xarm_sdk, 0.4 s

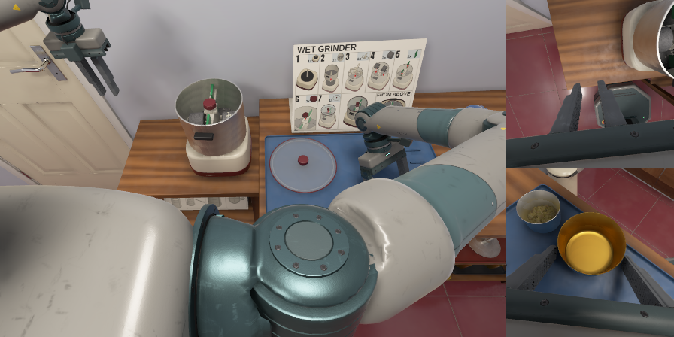R 395 -584 28, -55 -34 -76, -53 85 0, 115. L 623 245 286, 0 0 -100, 0 -100 0, 29. Base. Camera 26 -210 767, 55 6 -83, 1 -100 -6
right.set_servo_cartesian([395.2, -583.9, 27.8, 179.9, -40.3, -147.7])
right.set_gripper_position(760)
left.set_servo_cartesian([622.9, 245.4, 285.7, 180.0, 0.1, 0.1])
left.set_gripper_position(190)
base.move(0.0, 0.0, 0.0)

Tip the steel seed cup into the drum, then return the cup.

right.set_servo_cartesian([395.4, -583.9, 42.8, 179.7, -40.2, -147.6])
left.set_servo_cartesian([623.2, 245.2, 285.9, 179.9, 0.1, 0.1])
